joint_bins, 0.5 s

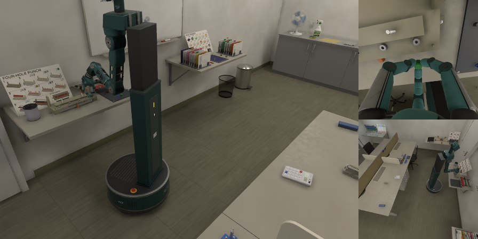R joints 20 4 115 29 -90 137, 427 -71 68, 0 0 -100, -87 -50 0, 12, tips 0 -14 152, 12 7 152, -13 7 152. Torso joints 675. Base. Camera -908 1329 950, 32 -79 -52, -92 -39 2

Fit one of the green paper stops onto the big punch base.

62 155 97 110 144 154 0 128 128 128 128 128 128 128 128 128 128 128 128 128
